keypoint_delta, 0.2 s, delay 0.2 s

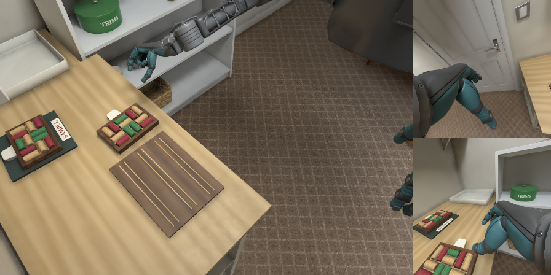R -237 671 741, -50 75 -44, -74 -10 67, 36, tips 15 12 124, 15 81 125, 7 44 74, -10 41 66. L 275 363 201, -12 99 1, 35 3 94, 96, tips 15 12 123, 21 -106 124, 4 -106 125, -13 -107 122. Base. Camera 817, 0 82 58, 100 1 0

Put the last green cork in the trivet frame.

done
